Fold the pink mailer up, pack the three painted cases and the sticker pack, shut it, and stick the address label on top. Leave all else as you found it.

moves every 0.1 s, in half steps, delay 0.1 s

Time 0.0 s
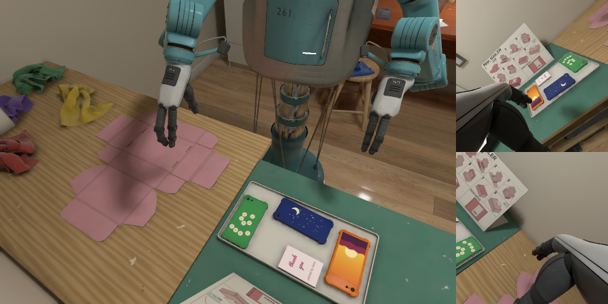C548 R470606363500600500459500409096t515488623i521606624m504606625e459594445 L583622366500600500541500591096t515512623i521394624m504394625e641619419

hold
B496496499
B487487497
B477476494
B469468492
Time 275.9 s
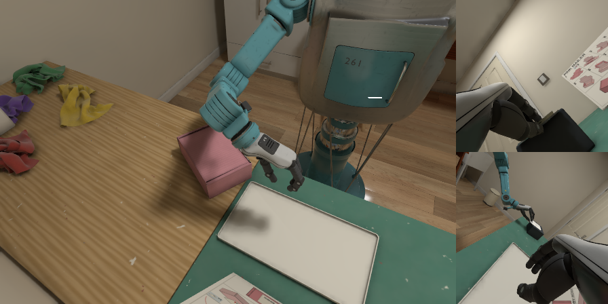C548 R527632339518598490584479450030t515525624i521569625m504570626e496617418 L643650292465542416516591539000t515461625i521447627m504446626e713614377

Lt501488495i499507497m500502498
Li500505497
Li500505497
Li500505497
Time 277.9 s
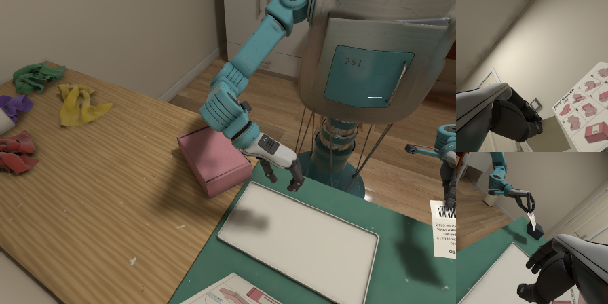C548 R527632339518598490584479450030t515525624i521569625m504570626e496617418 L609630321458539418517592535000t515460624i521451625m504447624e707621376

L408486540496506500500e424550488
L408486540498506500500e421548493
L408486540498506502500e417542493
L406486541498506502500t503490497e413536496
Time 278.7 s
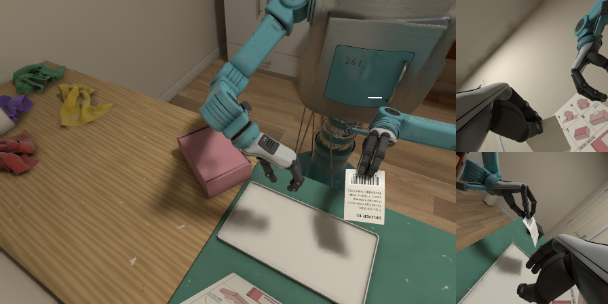C548 R526632339518598490584479450030t515525624i521569625m504570626e496617418 L568623339452534420518594529000t515460624i521451625m504447624e671639374

hold
L500500502
hold
hold
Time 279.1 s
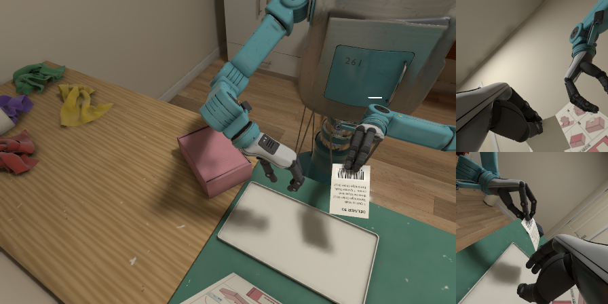C548 R527632339518598490584479450030t515525624i521569625m504570626e496617418 L564623341451534420518594529000t515460624i521451625m504447624e664640374

hold
B500500497
B501500489
B503499477
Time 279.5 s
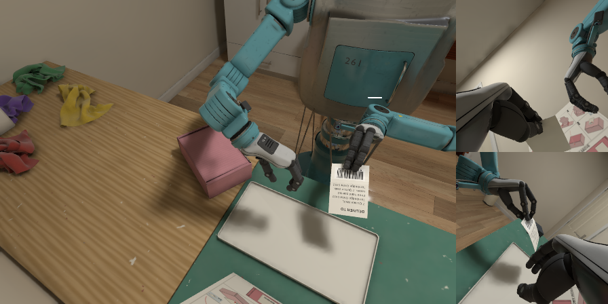C548 R526632340518598489584479450030t515525624i521569625m504570626e496617419 L563623342450534420518594529000t515460624i521451625m504447624e664640374

B504499465
B505499454
B506499445
B507499437
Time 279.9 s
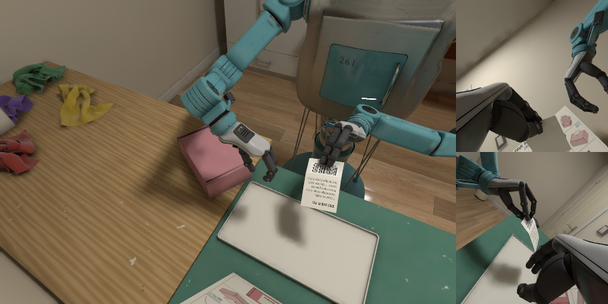C548 R511632349516598487577479440030t515525624i521569625m504570626e492617429 L549623346441534427521594526000t515460624i521451625m504447624e655640368

B507499431
B507499427
B508499425
B508498425
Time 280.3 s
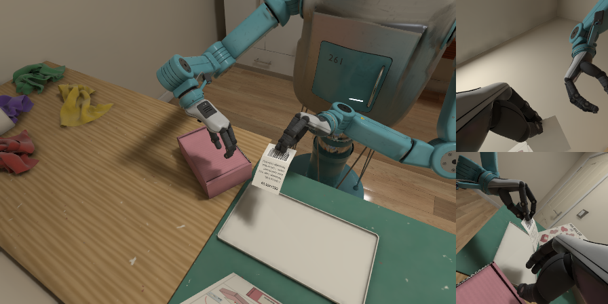C548 R489632370513598484563479425030t515525624i521569625m504570626e488617452 L525623359427534441526594521000t515460624i521451625m504447624e634640358

B508498428
B507499432
B506499438
Lt503489496i499502498m501504498 B506499445
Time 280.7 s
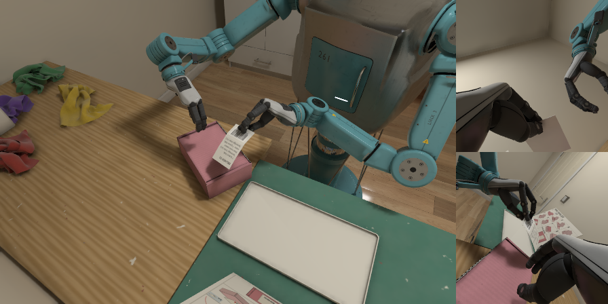C548 R471632396510598481545479413030t515525624i521569625m504570626e488617476 L504623377415534459531594515000t515460624i521451625m504447624e609640352

B505499455
B504500466
B502500477
B501500489
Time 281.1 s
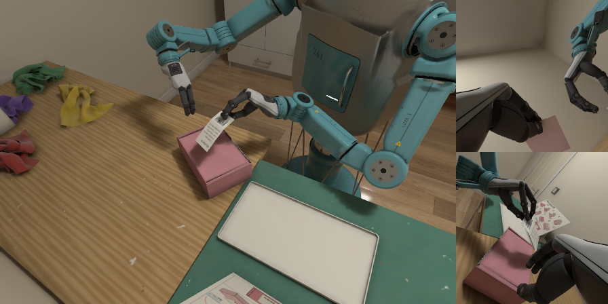C548 R464632412507598480533479408030t515525624i521569625m504570626e491617491 L494623390411534470532594511000t515460624i521450625m505447624e593640351

hold
hold
hold
hold
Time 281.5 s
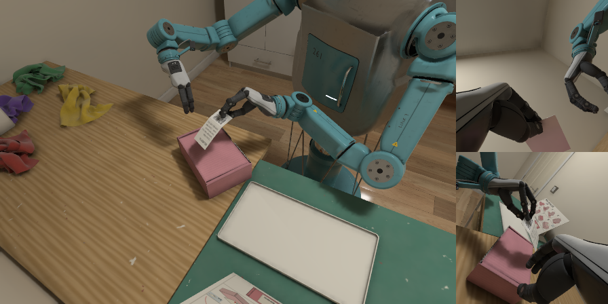C548 R463632413507598480532479408030t515525624i521569625m504570626e491617493 L493623391411534471532594511000t515460624i521450625m505447624e591640351

L493518495513502507500
L485536488523506511500
L480544484528506515500
L482544486528506513500
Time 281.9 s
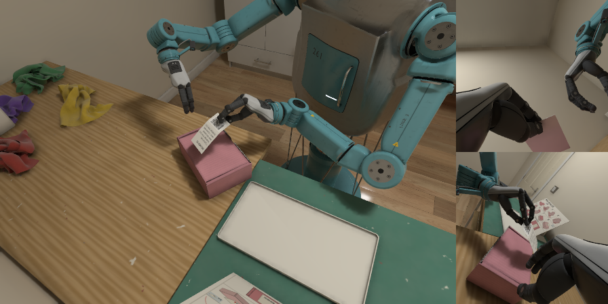C548 R463632413507598480532479408030t515525624i521569625m504570626e491617493 L491628389408532477527594520000t515460624i521450625m505447624e592641352

L489536493517504508500
R502502496 L498530496
R509508469504496502500 L500526498
R516516442506494503500 L502526500
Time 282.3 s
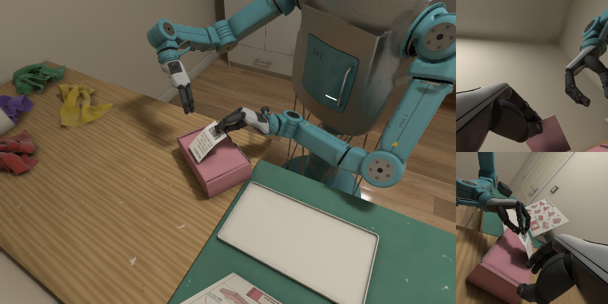C548 R464632412507598481532480408030t515525624i521569625m504570626e491617493 L489635388406529482523593529000t515460624i521450625m505447624e593642354

R518520428508492503500 L504526502502500500500
R518520428508492503500 L506526503
R518518428509494505500 L507526505e500502502
R520520427509494505500 L509528505
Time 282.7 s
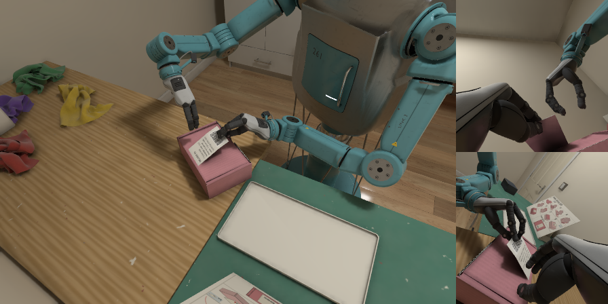C548 R467636398506599487538486409030t515525624i521569625m504570626e491615480 L490641389406529482523593530000t515460624i521450625m505447624e594643355

R520520427509492505500 L508526503
R519520432509492505500t500498501i500502500m500502500 L506526503
R513528452507496505500 L504516504
R507538473507500505500t500498500
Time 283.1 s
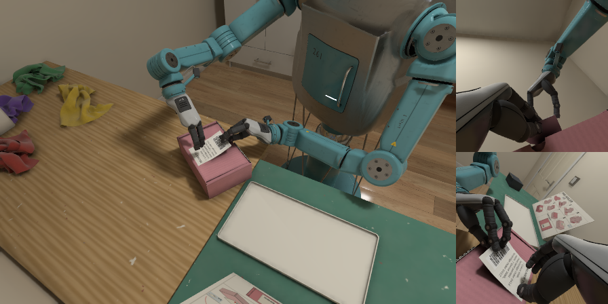C548 R471641383503600495544494410032t515524624i521570625m504570626e493610465 L491646389406529482523593530000t515460624i521450625m505447624e595644356

R504542483506500503500
R505540487506500503500
R503526492504500504500
Rm500501500
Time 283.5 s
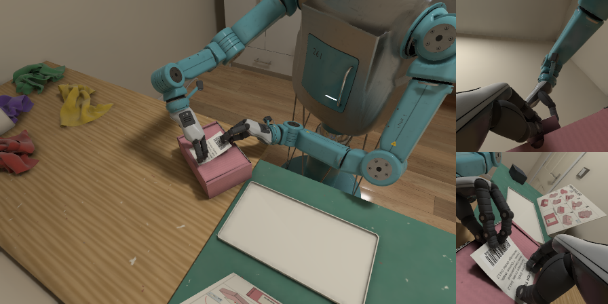C548 R472648379500600499544499410035t515521624i521571625m504570625e495610460 L491646390406529482523593530000t515460624i521450625m505447624e595644356

Rt500502500
hold
Rt500503500i501501500
Rm500503501 L498496498
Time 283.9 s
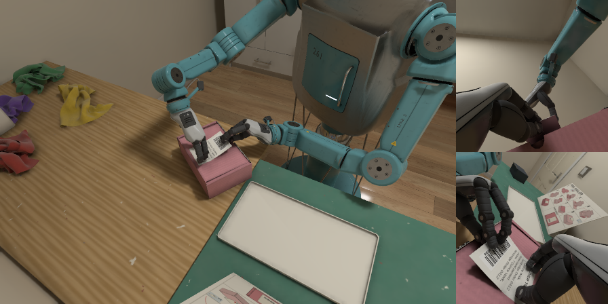C548 R472648379500600500544500410035t515520624i521571625m504570625e495609459 L492646390406529482523593530000t515460624i521450625m505447624e595644356

L498492498t503492497i500501499m500503499
Rt500504500i500501500 Lt501497499i500501500m500501500
L500498500t500501500i500499500m500499500
Rt499504500 Lt500501500i500498501m500498500
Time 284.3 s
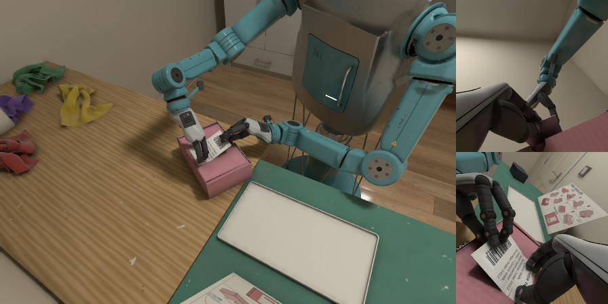C548 R472648379499600500544500410035t516521624i521571625m504571625e495609459 L491645389406529482523593530000t515461624i521450625m505447624e595644356

Rm500503501 Lt500502500i500497501m500497500
Rt499504500 Lt500502500i500495501m500497500
Lt501505499i500492500m500494500
Rt499504500 Lt501506500i500491500
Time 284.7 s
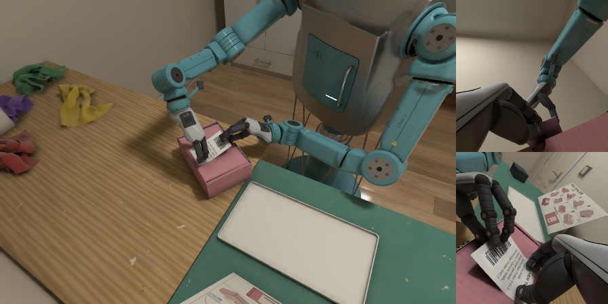C548 R472648379499600500544500410035t516521625i521572625m504571625e495609459 L491645390406529482523593530003t514464625i521448626m505444624e595644356

Rm499503501 Lt501505500i500491500m500497501
Rt499504499 Lt502504500i500494500m500499501
Lt502502500
Rt499505499 Lm500499500
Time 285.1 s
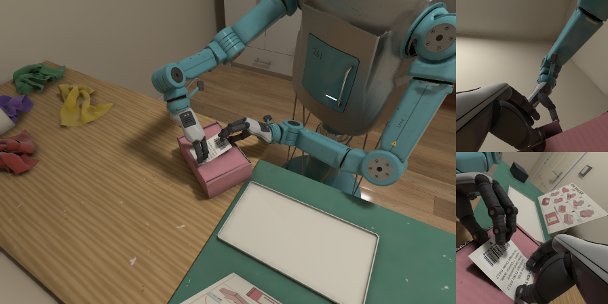C548 R472648379499600500544501410035t515522625i521572625m504571625e495609459 L491645389406529482523593530016t514471624i521439626m505440625e595644356

L502500500
Rm500503502 L511498505t503499500i501500500
L519498510
Ri500499501 L528496515t503497499
